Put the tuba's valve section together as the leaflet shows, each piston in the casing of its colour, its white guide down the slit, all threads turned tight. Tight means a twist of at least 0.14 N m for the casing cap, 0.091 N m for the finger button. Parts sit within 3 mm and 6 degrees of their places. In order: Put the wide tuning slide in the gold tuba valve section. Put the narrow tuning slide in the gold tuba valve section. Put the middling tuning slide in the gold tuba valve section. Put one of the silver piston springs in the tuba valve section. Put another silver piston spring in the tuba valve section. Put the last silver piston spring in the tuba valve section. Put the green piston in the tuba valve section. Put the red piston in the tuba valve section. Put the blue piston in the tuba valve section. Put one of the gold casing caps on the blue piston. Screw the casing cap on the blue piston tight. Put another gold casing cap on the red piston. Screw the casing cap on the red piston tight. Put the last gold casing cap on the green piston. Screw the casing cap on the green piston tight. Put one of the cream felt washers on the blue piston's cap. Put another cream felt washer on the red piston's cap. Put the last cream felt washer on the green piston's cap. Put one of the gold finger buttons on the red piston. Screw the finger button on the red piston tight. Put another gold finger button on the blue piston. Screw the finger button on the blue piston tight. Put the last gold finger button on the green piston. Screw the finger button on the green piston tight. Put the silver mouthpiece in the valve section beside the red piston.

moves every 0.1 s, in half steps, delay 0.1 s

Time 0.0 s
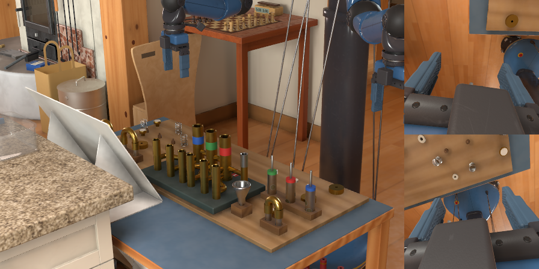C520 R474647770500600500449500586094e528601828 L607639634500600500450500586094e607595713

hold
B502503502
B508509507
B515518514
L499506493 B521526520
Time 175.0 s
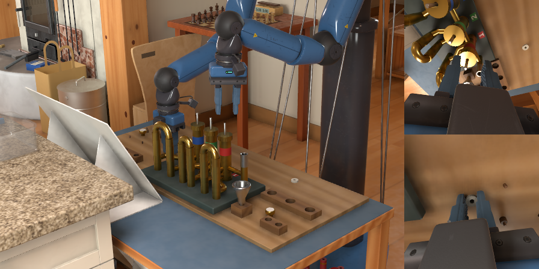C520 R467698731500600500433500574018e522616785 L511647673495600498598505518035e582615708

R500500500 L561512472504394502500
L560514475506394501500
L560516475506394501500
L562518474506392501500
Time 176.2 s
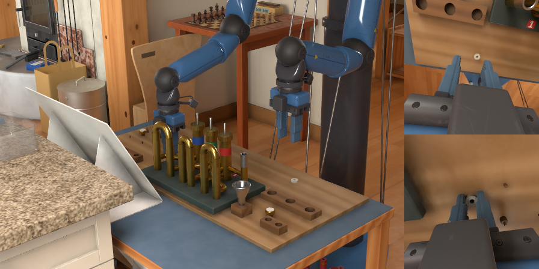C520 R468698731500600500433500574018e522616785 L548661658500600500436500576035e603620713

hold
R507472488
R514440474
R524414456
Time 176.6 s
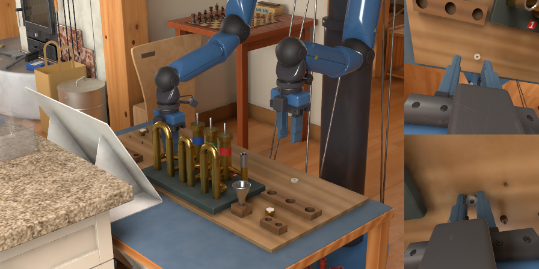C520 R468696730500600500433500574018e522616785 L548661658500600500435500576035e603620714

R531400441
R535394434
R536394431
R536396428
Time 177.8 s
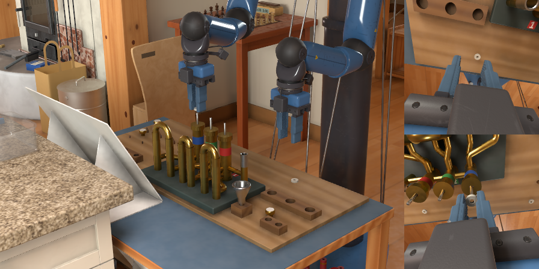C520 R490650690500600501433499574018e523606761 L549661658500600500436500576035e603620713

hold
hold
R502500499
R502502499
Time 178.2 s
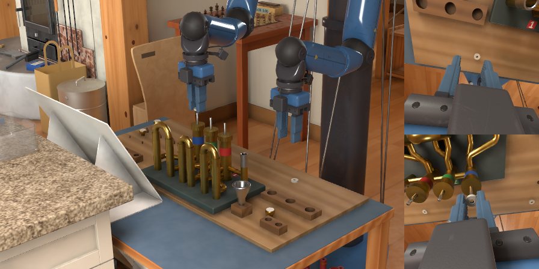C520 R489650690500600500433500574018e523606761 L548661658500600500436500577035e603620714

R502502499
hold
hold
hold
R498502501
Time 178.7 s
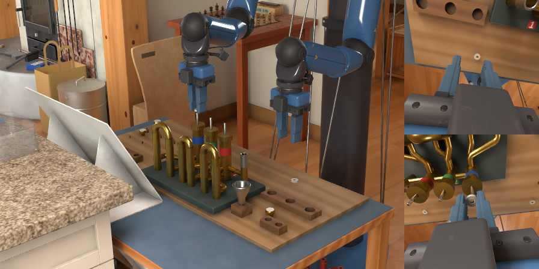C520 R490650690500600500433500574018e523606761 L548661658500600500436500576035e603620714

R497504499
R497508499
R500510500
R501510502
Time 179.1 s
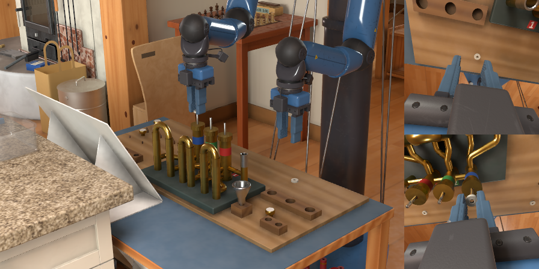C520 R489651690500600500433500574018e523606761 L548661658500600500436500576035e603620714

R501510502
R500510500
R500512500
R500510500
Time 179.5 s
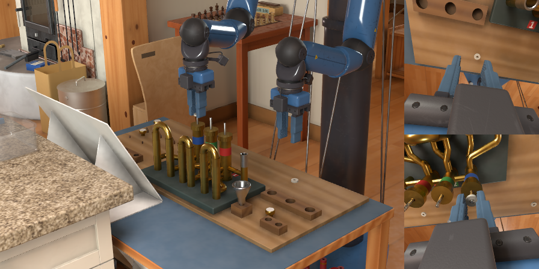C520 R489654690500600500433500574018e523607761 L549661658500600500436500576035e603620714

R500510500
R500510500
R501512502
R501510502
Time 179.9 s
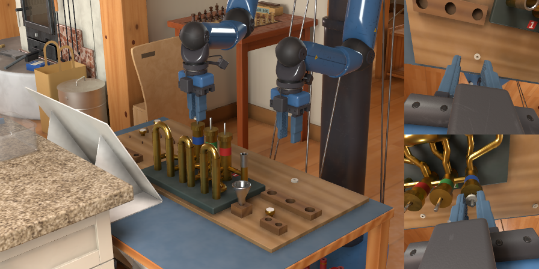C520 R489656690500600500433500574018e523607761 L548661658500600500436500576035e603620714

R500510500
R500510500
R500510500
R500510500
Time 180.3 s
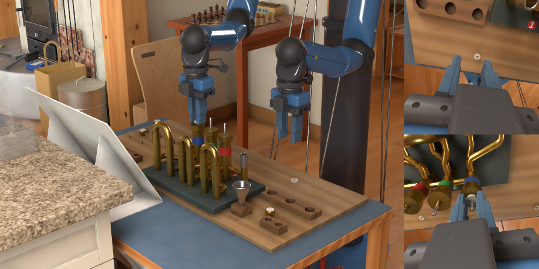C520 R489659690500600500433500574018e523607762 L548661658500600500436500576035e603620714

hold
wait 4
R499500503
hold
hold
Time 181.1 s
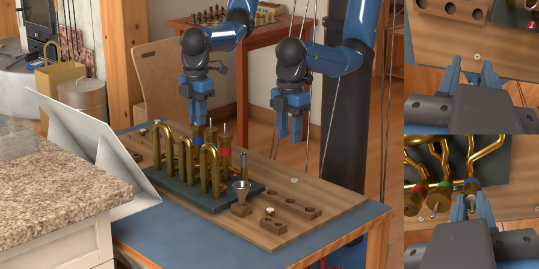C520 R489660690500600500433500574018e523607762 L548661658500600500436500576035e603620714

R500500500500500500510 L506516513
R500500500500500500508 L513538527
L518564538
L520582544500498500500
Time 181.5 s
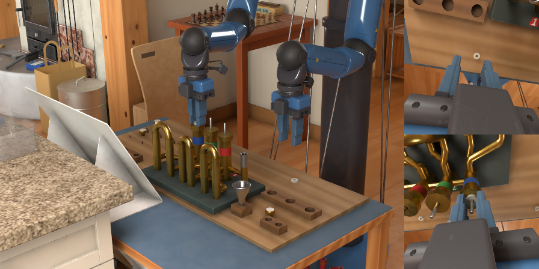C520 R489660690500600500433500574020e523607762 L550665661500600500436500576035e605621716

L521590546
R500496500 L519588543
R500474500 L514570532
R501452504 L508546519
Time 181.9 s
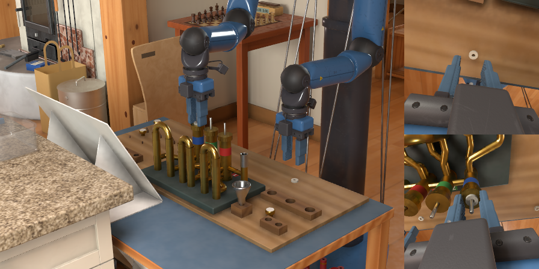C520 R489660690500600500433500574026e523607762 L554684670500600500435500576035e613622724

R500444526 L503522508
R499454553500500500508 L502506503
R497492586500502500500
R496530613
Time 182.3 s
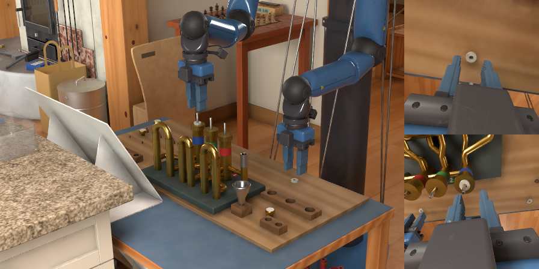C520 R489649695500600500433500574026e524609766 L555691673500600500435500576035e615622725

R497554619502502499500
R498562616
R497566612501502502500
R497570608501504502500
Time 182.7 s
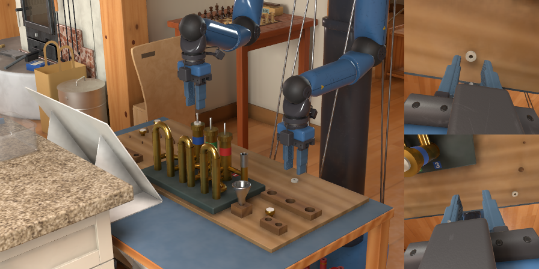C520 R488659721500600500434500575034e530618786 L555691673500600500435500576035e615622725

R498574606
R497576605500502500500
R497578600500502500500 L500500500
R498578592
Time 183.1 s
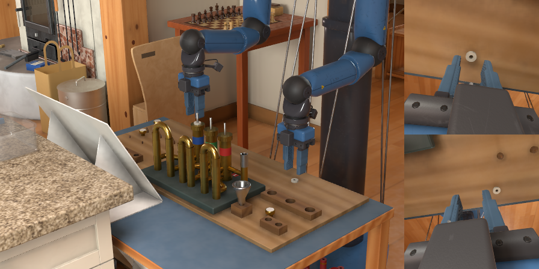C520 R487675744500600500435500576034e541622803 L555691673500600500435500576035e615622725

R499566568501502502500
R500550543
R499526520
hold
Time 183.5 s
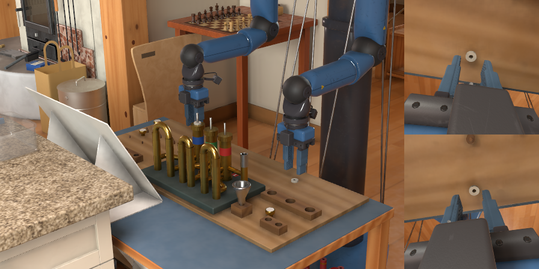C520 R487690760500600500436500577034e548621810 L555691673500600500435500576035e615622725

R500500500
hold
L500502500
L500518500
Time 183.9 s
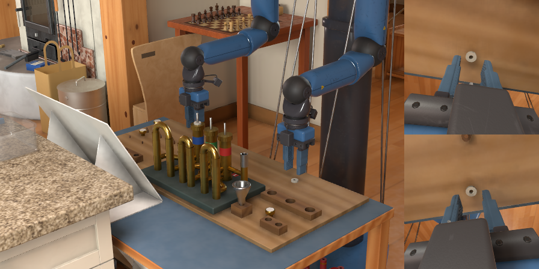C520 R487691761500600500436500577034e549621811 L555691673500600500435500576035e615622725

L502534499
R499500498 L502534499
L500524500
L500512500
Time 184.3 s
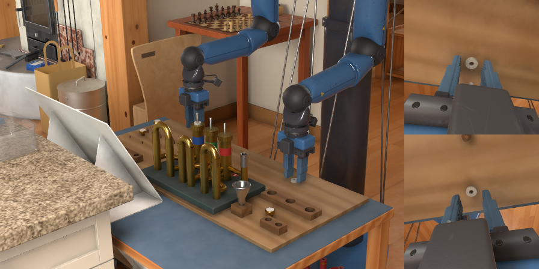C520 R487691760500600500436500577034e549621811 L555697673500600500435500576035e614622725

hold
hold
L500500500500500500479
hold
hold
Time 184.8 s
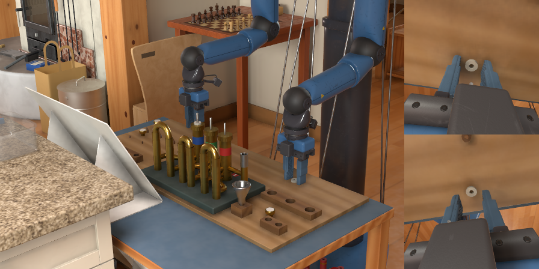C520 R487691760500600500436500577034e549621810 L555698673500600500435500576035e614622724

hold
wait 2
L501500502500500500495
hold
hold
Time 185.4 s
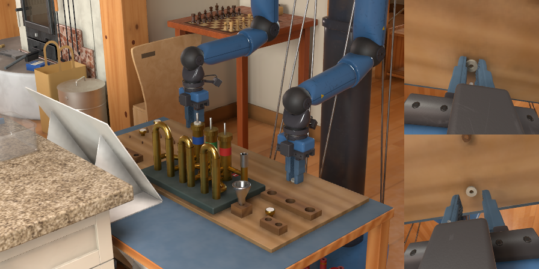C520 R487691760500600500436500577034e549621810 L555698673500600500435500576018e614622724

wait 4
L497500499
hold
L500500500
hold
L500496500
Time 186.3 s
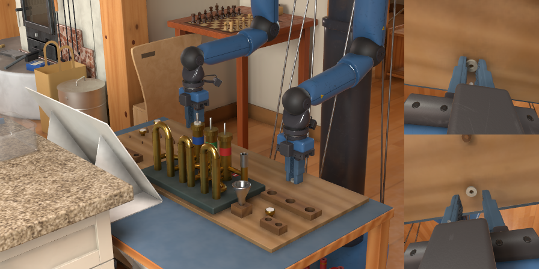C520 R487691760500600500436500577034e549621810 L555699673500600500435500576018e614622724

L496474501
L488448500
L469424497
L451410494
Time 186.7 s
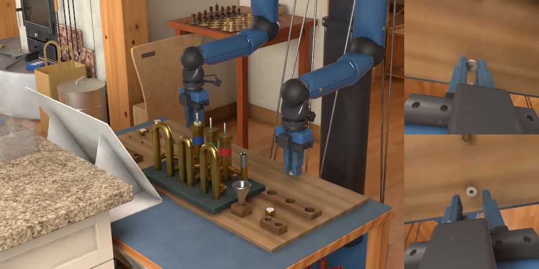C520 R487691760500600500436500577034e549621810 L553691673500600500435500576018e614622725

L438406493
L432408495
L428410492
L423414493
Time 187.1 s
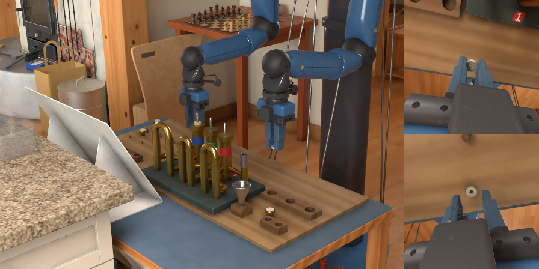C520 R487691760500600500436500577034e549621810 L539670671500600500435500576018e606621719

L419418494
L416422493
L411436492
L411454492
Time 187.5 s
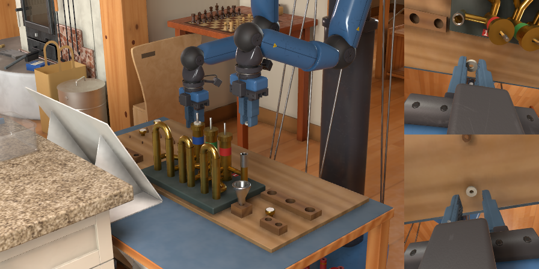C520 R487691760499600500436500577034e549621810 L521652669500600500435500576018e589617709

L428482492
L455508496
L479512497
L496504501
